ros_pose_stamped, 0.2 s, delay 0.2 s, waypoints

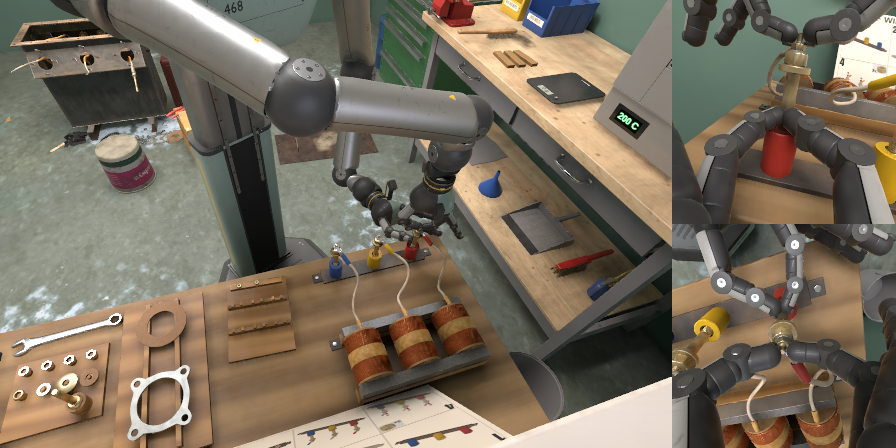R 481 138 119, -4 0 -100, 62 78 -2, 4, tips 0 -11 128, 23 79 145, 0 10 131, -23 89 140. L 462 145 62, 94 -28 19, -30 -95 10, 0, tips 0 7 144, 23 -97 134, 0 -6 148, -23 -96 135. Base. Camera 728 -372 762, -46 44 -77, 67 74 3
right_pose: {position: {x: 0.4814, y: 0.1378, z: 0.1194}, orientation: {x: -0.328, y: -0.945, z: 0.005, w: 0.017}}
right_gripper: {position: 0.0035}
right_thumb: {thumb_x: 0.0000, thumb_y: -0.0114, thumb_z: 0.1276}
right_index: {index_x: 0.0230, index_y: 0.0792, index_z: 0.1447}
right_middle: {middle_x: 0.0000, middle_y: 0.0098, middle_z: 0.1311}
right_ring: {ring_x: -0.0230, ring_y: 0.0888, ring_z: 0.1402}
left_pose: {position: {x: 0.4616, y: 0.1455, z: 0.0617}, orientation: {x: 0.635, y: -0.059, z: 0.756, w: 0.148}}
left_gripper: {position: 0.0000}
left_thumb: {thumb_x: 0.0000, thumb_y: 0.0071, thumb_z: 0.1438}
left_index: {index_x: 0.0230, index_y: -0.0965, index_z: 0.1345}
left_middle: {middle_x: 0.0000, middle_y: -0.0057, middle_z: 0.1479}
left_ring: {ring_x: -0.0230, ring_y: -0.0957, ring_z: 0.1350}
base: {forward: 0.0000, left: 0.0000, turn_left: 0.000}

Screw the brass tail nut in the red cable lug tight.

right_pose: {position: {x: 0.4817, y: 0.1382, z: 0.1194}, orientation: {x: 0.038, y: -0.999, z: -0.003, w: 0.016}}
right_gripper: {position: 0.0077}
right_thumb: {thumb_x: 0.0000, thumb_y: -0.0144, thumb_z: 0.1276}
right_index: {index_x: 0.0230, index_y: 0.0842, index_z: 0.1417}
right_middle: {middle_x: 0.0000, middle_y: 0.0128, middle_z: 0.1301}
right_ring: {ring_x: -0.0230, ring_y: 0.0918, ring_z: 0.1382}
left_pose: {position: {x: 0.4680, y: 0.1434, z: 0.0628}, orientation: {x: 0.635, y: -0.059, z: 0.756, w: 0.149}}
left_gripper: {position: 0.0003}
left_thumb: {thumb_x: 0.0000, thumb_y: 0.0034, thumb_z: 0.1426}
left_index: {index_x: 0.0230, index_y: -0.0987, index_z: 0.1332}
left_middle: {middle_x: 0.0000, middle_y: 0.0075, middle_z: 0.1426}
left_ring: {ring_x: -0.0230, ring_y: -0.0949, ring_z: 0.1356}
base: {forward: 0.0002, left: -0.0001, turn_left: 0.000}
